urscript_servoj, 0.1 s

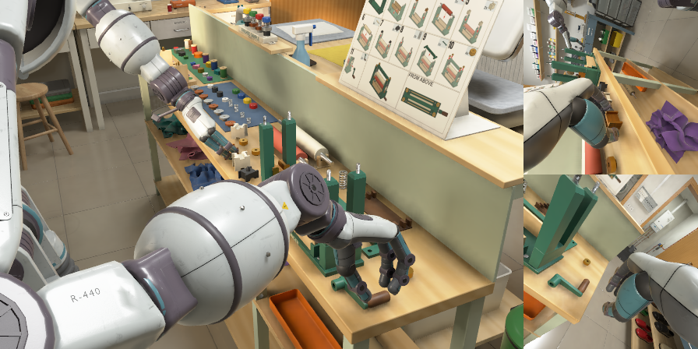R joints -13 63 -4 126 16 -52 41, 495 -430 93, 16 -17 -97, 99 7 15, 25, tips 21 35 153, 30 80 155, 5 80 154. L joints 80 76 -122 110 25 10 -20, 496 339 19, 65 -7 -76, 6 100 -4, 28, tips 22 -36 152, 29 -84 154, 6 -84 154. Torso joints 560. Base. Camera 77 -1001 672, 32 82 -47, 92 -38 -4
servoj([-0.2199, 1.1014, -0.0738, 2.1919, 0.2871, -0.9008, 0.7214]) # right
rq_move(202) # right
set_thumb([0.021, 0.035, 0.153]) # right
set_index([0.030, 0.080, 0.155]) # right
set_middle([0.005, 0.080, 0.154]) # right
servoj([1.3960, 1.3318, -2.1225, 1.9199, 0.4367, 0.1708, -0.3546]) # left
rq_move(195) # left
set_thumb([0.022, -0.036, 0.152]) # left
set_index([0.029, -0.084, 0.154]) # left
set_middle([0.006, -0.084, 0.154]) # left
set_torso([0.560])
set_base([0.000, 0.000, 0.0000])

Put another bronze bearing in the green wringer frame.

servoj([-0.2251, 1.1028, -0.0698, 2.1920, 0.2872, -0.8976, 0.7227]) # right
rq_move(201) # right
set_thumb([0.022, 0.035, 0.154]) # right
set_index([0.030, 0.080, 0.154]) # right
servoj([1.5740, 1.3562, -2.2483, 2.0045, 0.3576, 0.1179, -0.2403]) # left
rq_move(226) # left
set_thumb([0.024, -0.054, 0.147]) # left
set_index([0.029, -0.069, 0.150]) # left
set_middle([0.006, -0.076, 0.152]) # left
